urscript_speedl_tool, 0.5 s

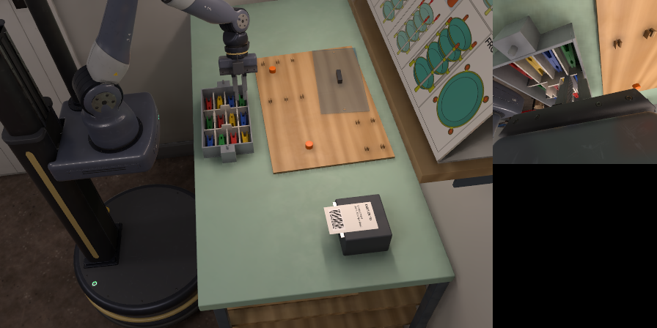R -99 1022 1100, 1 91 -42, 100 2 6, 13. Base. Camera 1922, -6 77 63, 100 8 0

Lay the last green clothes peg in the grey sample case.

speedl(in_tool([-0.014, -0.046, -0.036, -0.04, 0.61, -0.01]), a=5)
rq_move(238)
set_base([0.000, 0.000, 0.000])
